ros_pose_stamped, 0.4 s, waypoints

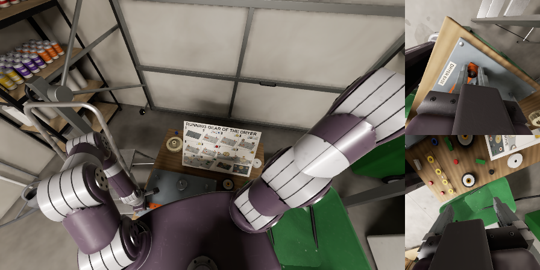R 129 -369 258, 0 0 -100, 78 -62 0, 94. L 253 228 33, 1 -1 -100, 100 -4 1, 23. Base. Camera 12 -18 911, 56 -15 -82, -25 -97 0
right_pose: {position: {x: 0.1294, y: -0.3691, z: 0.2580}, orientation: {x: -0.901, y: -0.434, z: 0.001, w: 0.000}}
right_gripper: {position: 0.0940}
left_pose: {position: {x: 0.2530, y: 0.2284, z: 0.0328}, orientation: {x: 0.719, y: 0.695, z: -0.003, w: 0.007}}
left_gripper: {position: 0.0228}
base: {forward: 0.0000, left: 0.0000, turn_left: 0.000}

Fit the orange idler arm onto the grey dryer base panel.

right_pose: {position: {x: 0.1291, y: -0.3693, z: 0.2580}, orientation: {x: -0.901, y: -0.434, z: 0.001, w: 0.001}}
left_pose: {position: {x: 0.2526, y: 0.2273, z: 0.0323}, orientation: {x: 0.720, y: 0.694, z: 0.002, w: 0.004}}
left_gripper: {position: 0.0368}
